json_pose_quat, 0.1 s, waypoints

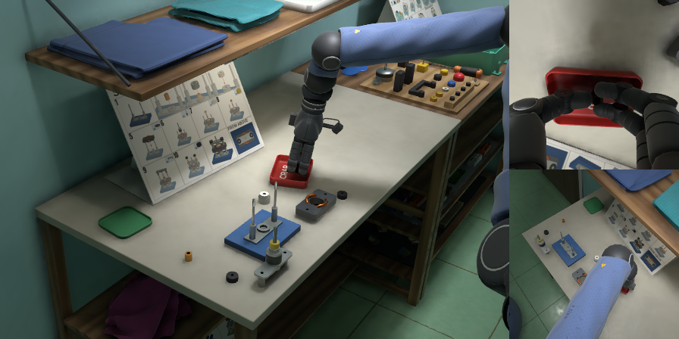R 386 -879 25, 14 -3 -99, 23 97 0, 1, tips 0 -14 158, 15 10 160, -15 10 160. Base. Camera 592 629 904, -5 -86 -50, -100 4 3
{"arm": {"position": [0.386, -0.879, 0.025], "rotation": [0.073, 0.118, 0.990, -0.007], "gripper": 0.001, "thumb": [0.000, -0.014, 0.158], "index": [0.015, 0.010, 0.160], "middle": [-0.015, 0.010, 0.160]}, "base": [0.000, 0.000, 0.000]}

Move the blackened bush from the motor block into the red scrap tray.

{"arm": {"position": [0.386, -0.879, 0.012], "rotation": [0.074, 0.116, 0.991, -0.008], "gripper": 0.000, "thumb": [0.000, -0.012, 0.157], "index": [0.015, 0.010, 0.159], "middle": [-0.015, 0.010, 0.159]}, "base": [0.000, 0.000, 0.001]}
